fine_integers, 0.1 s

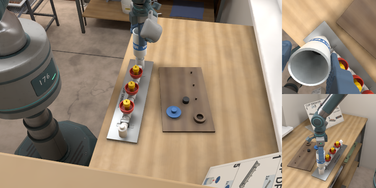R 491 218 168, 1 0 -100, 68 -73 0, 67. Base. Camera 763 -561 795, -22 62 -75, 94 33 0
49149,21776,16798,-29252,-11457,-108,6747,0,0,0

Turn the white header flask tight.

49145,21810,16717,-29291,-11447,54,7356,20,-5,0
